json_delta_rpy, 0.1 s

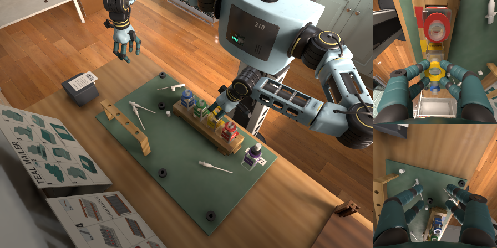R 409 -363 1025, 0 0 -100, -97 -26 0, 42, tips 18 -29 131, 19 29 131, -19 30 131, -19 -30 130. L 323 63 962, 0 -35 -94, 100 0 0, 17, tips 19 16 130, 19 -16 130, -19 -17 130, -19 18 130. Base. Camera 793 360 1659, -40 -40 -83, -71 70 1

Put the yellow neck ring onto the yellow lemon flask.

{"left": {"position": {"x": -0.3, "y": -1.8, "z": -0.9}, "grip": 0.02}}
